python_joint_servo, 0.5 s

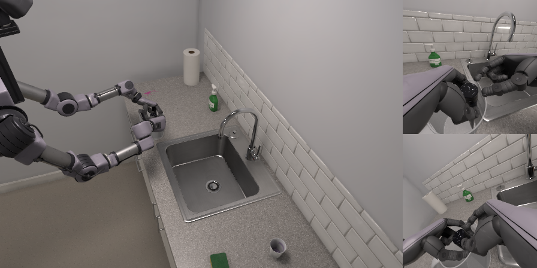R joints 24 -8 63 -141 36 -155, 660 23 172, 25 85 -46, 93 -35 -14, 11, tips 15 28 124, 22 65 126, 5 44 75, -11 40 66, -27 37 59. L joints 41 -6 53 39 -63 -10, 666 50 133, -16 -59 -79, -96 29 -2, 33, tips 15 -23 124, 22 -69 125, 5 -72 125, -12 -43 56, -28 -40 50. Torso joints 736. Base. Camera 66 -1089 1221, 46 56 -68, 79 -61 3
right.servo_j([0.411, -0.132, 1.093, -2.453, 0.624, -2.703])
right.gripper.move(0.011)
right.move_thumb(0.015, 0.028, 0.124)
right.move_index(0.022, 0.065, 0.126)
right.move_middle(0.005, 0.044, 0.075)
right.move_ring(-0.011, 0.040, 0.066)
right.move_little(-0.027, 0.037, 0.059)
left.servo_j([0.708, -0.111, 0.926, 0.673, -1.107, -0.170])
left.gripper.move(0.033)
left.move_thumb(0.015, -0.023, 0.124)
left.move_index(0.022, -0.069, 0.125)
left.move_middle(0.005, -0.072, 0.125)
left.move_ring(-0.012, -0.043, 0.056)
left.move_little(-0.028, -0.040, 0.050)
torso.move(0.736)
base.move(0.000, 0.000, 0.000)

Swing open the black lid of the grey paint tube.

right.servo_j([0.385, -0.098, 1.169, -2.447, 0.674, -2.673])
right.gripper.move(0.028)
right.move_thumb(0.015, 0.016, 0.124)
right.move_index(0.023, 0.077, 0.126)
right.move_little(-0.027, 0.037, 0.060)
left.servo_j([0.703, -0.118, 0.949, 0.650, -1.117, -0.159])
left.gripper.move(0.018)
left.move_thumb(0.015, -0.030, 0.123)
left.move_index(0.022, -0.068, 0.125)
left.move_middle(0.005, -0.067, 0.124)
